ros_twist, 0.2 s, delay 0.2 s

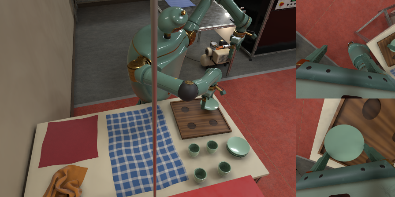R 412 26 855, 0 0 -100, 7 -100 0, 105. L 390 373 1030, 1 0 -100, 0 -100 0, 110. Base. Camera 734 -900 1774, -47 55 -69, 77 64 -2

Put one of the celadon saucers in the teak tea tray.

right_twist: {linear: {x: -0.020, y: -0.003, z: -0.033}, angular: {x: 0.00, y: 0.00, z: 0.00}}
right_gripper: {position: 0.095}
left_twist: {linear: {x: 0.000, y: 0.000, z: 0.000}, angular: {x: 0.00, y: 0.00, z: 0.00}}
left_gripper: {position: 0.110}
cmd_vel: {linear: {x: 0.000, y: 0.000}, angular: {z: 0.00}}
